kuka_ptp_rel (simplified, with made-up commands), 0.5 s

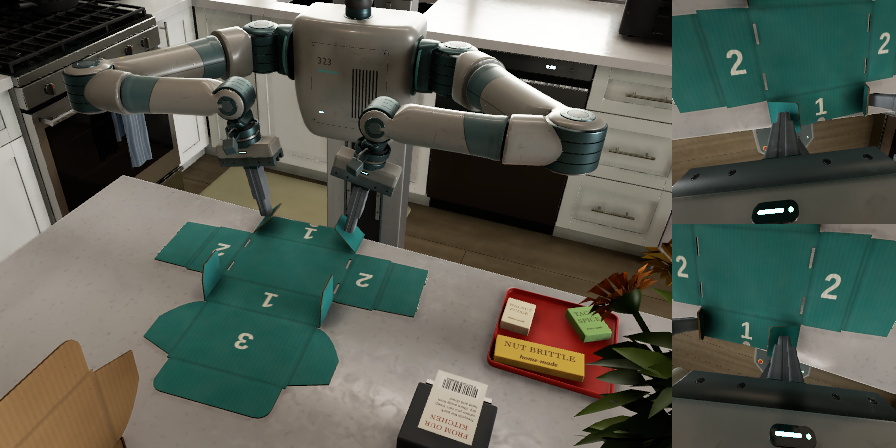R joints 90 39 -85 133 -87 82 -85, 433 -95 51, 0 20 -98, -1 -98 -20, 0. L joints 95 40 -91 134 -86 77 -87, 435 100 51, 0 -21 -98, -1 -98 21, 0. Torso joints 678. Base. Camera 1457 385 808, -78 -24 -58, -30 95 1

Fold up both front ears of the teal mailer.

R: PTP_REL {A1 -2.56, A2 -1.83, A3 -1.56, A4 -0.49, A5 -3.91, A6 -0.78, A7 1.24}
L: PTP_REL {A1 -2.68, A2 -2.02, A3 -1.39, A4 -0.42, A5 -4.01, A6 -0.82, A7 1.72}
L: GRIP(0.5)
